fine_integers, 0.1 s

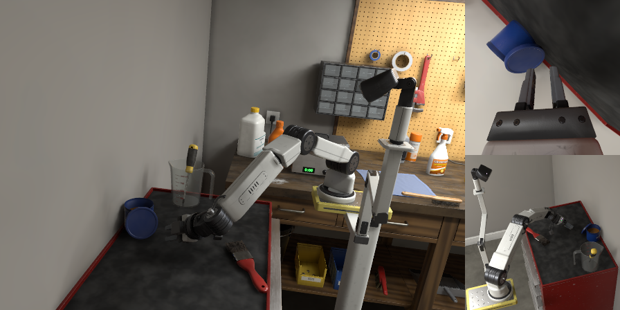R 626 388 52, 75 -40 -53, -20 63 -75, 20. Camera 399 1307 617, 7 -94 -32, -99 -11 8
62625,38758,5208,-6755,21725,-9012,2000

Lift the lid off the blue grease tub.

62869,37381,5528,-3812,23382,-7509,2000
